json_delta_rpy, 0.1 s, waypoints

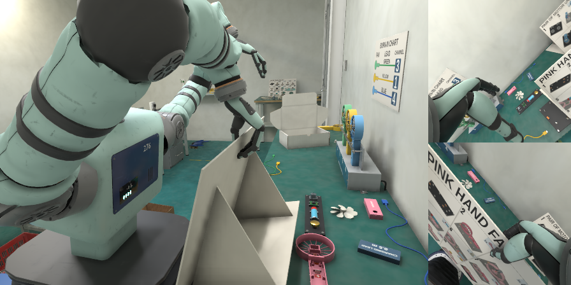R 345 33 315, -34 1 -94, 94 0 -34, 0, tips 13 33 104, 18 43 104, 2 42 105. L 311 334 461, 0 0 -100, -100 0 0, 81, tips 13 10 103, 18 -89 104, 3 -90 105. Base. Camera 457 -483 485, -30 92 -27, 95 29 -7

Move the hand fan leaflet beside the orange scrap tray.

{"right": {"position": {"x": -3.9, "y": -0.8, "z": -10.2}, "rotation": {"roll": -0.7, "pitch": -0.1, "yaw": -0.5}, "thumb": {"thumb_x": 2.0, "thumb_y": 32.1, "thumb_z": -18.1}, "index": {"index_x": -2.2, "index_y": -18.6, "index_z": -10.5}, "middle": {"middle_x": 1.9, "middle_y": -12.4, "middle_z": -7.3}}, "left": {"position": {"x": 0.0, "y": 1.2, "z": -0.3}, "rotation": {"roll": 0.0, "pitch": -0.1, "yaw": 0.0}}, "base": {"forward": 0.0, "left": -0.4, "turn_left": 0.0}}
